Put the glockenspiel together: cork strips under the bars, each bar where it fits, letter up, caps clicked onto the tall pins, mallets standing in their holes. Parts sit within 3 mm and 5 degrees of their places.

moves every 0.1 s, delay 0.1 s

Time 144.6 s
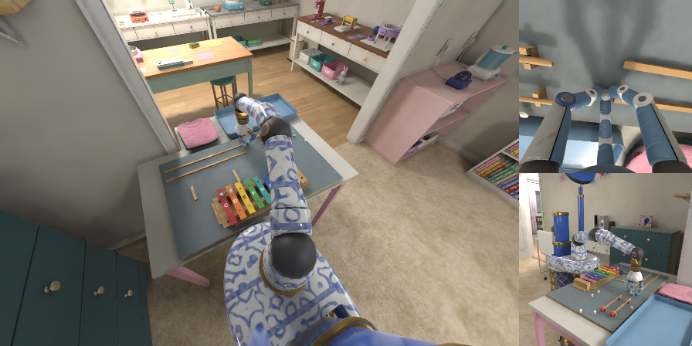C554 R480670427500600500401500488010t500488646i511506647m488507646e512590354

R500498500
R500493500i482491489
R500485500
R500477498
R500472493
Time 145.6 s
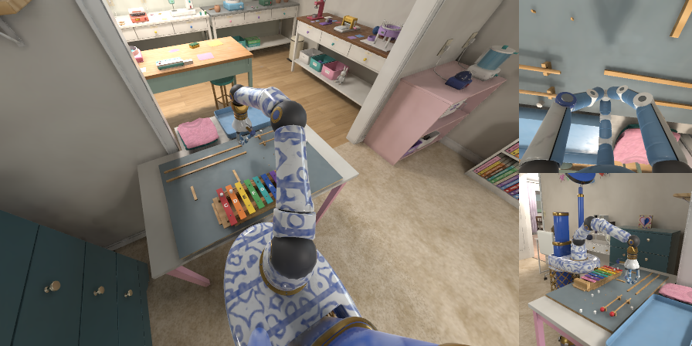C554 R480655413500600501401500488008t500489646i510506646m488507646e520570346

R499498437
R499499437
R499500437
R498500438
R498501439
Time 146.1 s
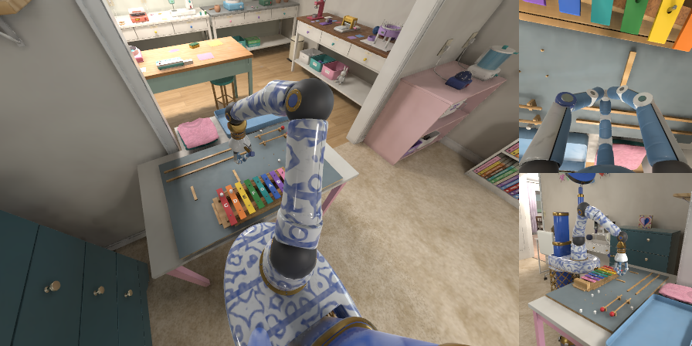C554 R479654378500600501401500489008t500489646i510506646m488507646e525546324

R499502444
R499502452
R499502465e499491484
R499502476
R500502489
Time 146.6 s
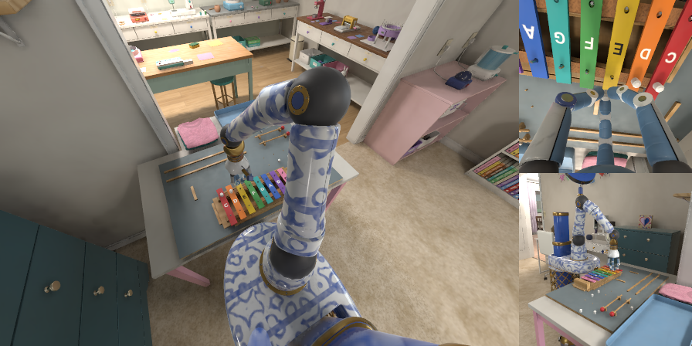C554 R478655353500600501401500488008t500489646i510506646m488507646e523538312

hold
Ri482491489m518489489
R500500500499500500500
hold
R500500499500500500500
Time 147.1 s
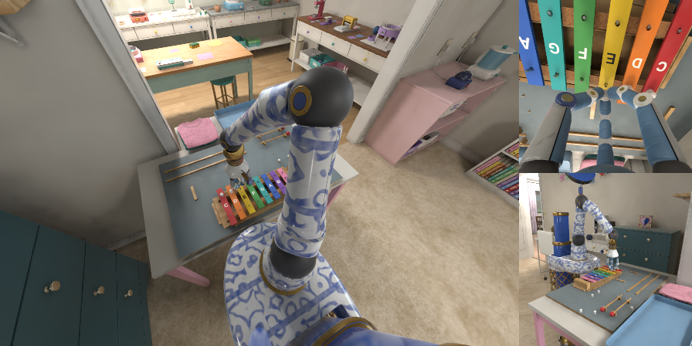C554 R478655351500600500401500488008t500489646i510506646m488506646e524538312

R501502497503500501500
R503505495505500503500
R503506496504500503500
R502507497502500502500
R501507499
